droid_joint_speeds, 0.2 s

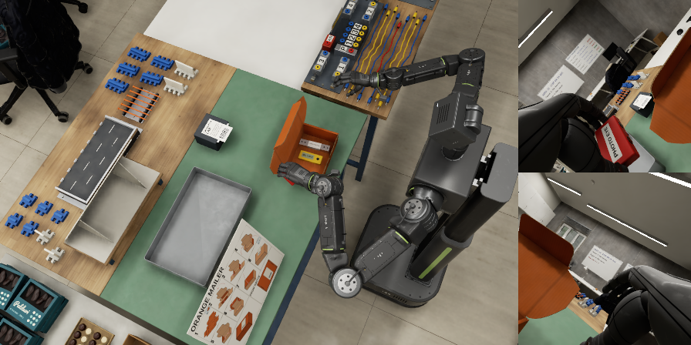R joints -11 71 -8 127 -13 -15 85, 500 -256 211, 63 34 -69, 68 18 71, 66, tips 13 0 105, 18 79 105, 3 79 105, -11 79 102, -23 80 90. L joints 58 67 -43 134 46 -71 45, 509 218 326, 41 0 -91, -88 26 -39, 55, tips 13 -4 105, 18 -72 105, 3 -73 105, -11 -68 102, -23 -68 92. Torso joints 783. Base. Camera 193 829 1853, 25 -34 -91, -89 -44 -8

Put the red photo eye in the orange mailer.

[0.01, 0.00, -0.01, -0.01, 0.00, 0.00, 0.00, 0.18, 0.000, 0.000, 0.000, 0.000, 0.000, 0.000, 0.000, 0.000, 0.000, 0.000, 0.000, 0.000, 0.000, 0.000, 0.000, 0.00, -0.01, 0.00, -0.01, 0.00, 0.00, 0.00, 0.50, 0.000, 0.000, 0.000, 0.000, 0.000, 0.000, 0.000, 0.000, 0.000, 0.000, 0.000, 0.000, 0.000, 0.000, 0.000, 0.000, 0.055, -0.099, 0.12]
